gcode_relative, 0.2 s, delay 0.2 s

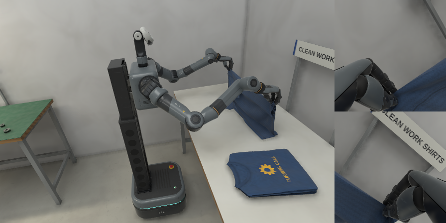R 759 -294 1062, 36 1 -93, 93 3 36, 0, tips 16 37 125, 24 52 125, 6 53 125, -13 48 121. L 746 305 1064, 37 1 -93, -93 -1 -37, 0, tips 16 -36 124, 24 -52 125, 6 -53 126, -13 -48 121. Base. Camera 94 -1243 1655, 5 86 -51, 99 -12 -11

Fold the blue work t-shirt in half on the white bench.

T1 G91 G1 X10.9 Y0.2 Z16.6 A0.0 B1.1 C0.0 S0.6
T2 G91 G1 X10.9 Y-0.3 Z16.9 A0.0 B1.1 C-0.1 S0.0
